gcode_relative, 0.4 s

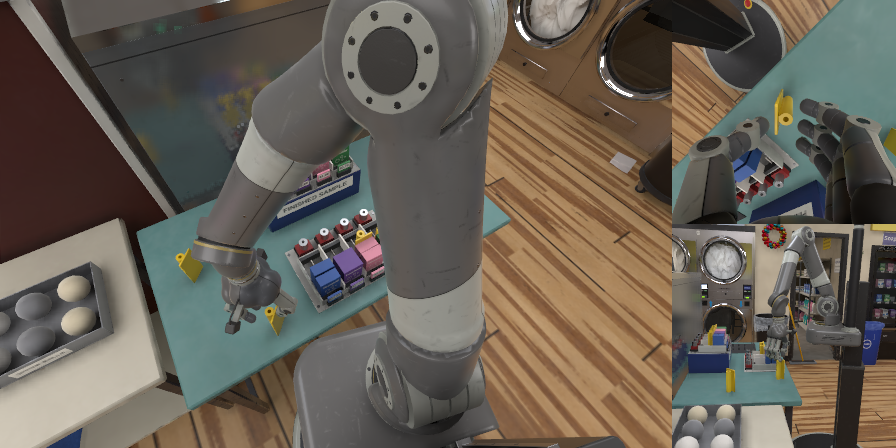R 294 225 992, -3 -6 -100, 48 87 -7, 38, tips 0 -32 176, 30 29 178, 0 29 178, -30 29 178. Base. Head -14 56. Camera 9 139 1704, 54 -14 -83, -25 -97 0

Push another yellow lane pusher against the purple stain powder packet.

G91 G1 X-0.1 Y-0.6 Z-19.5 A0.0 B0.0 C0.0 S10.6
M100 (thumb) 0.0 4.2 -1.0
M100 (index) 0.0 -3.8 -0.5
M100 (middle) 0.0 -3.8 -0.9
M100 (ring) 0.0 -3.4 -0.5
